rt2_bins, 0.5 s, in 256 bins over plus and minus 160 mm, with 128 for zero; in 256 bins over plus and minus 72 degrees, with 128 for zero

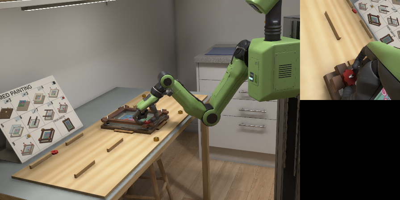R 565 -188 54, 0 -8 -100, 100 -1 0, 27, tips 16 18 107, 16 76 107, 6 43 73, -10 40 65. Base. Camera 817 1322 648, -17 -94 -30, -98 20 -7

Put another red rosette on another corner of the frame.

0 128 128 151 128 128 128 183 128 128 128 128 128 128 128 128 129 128 128 128 128 128 128
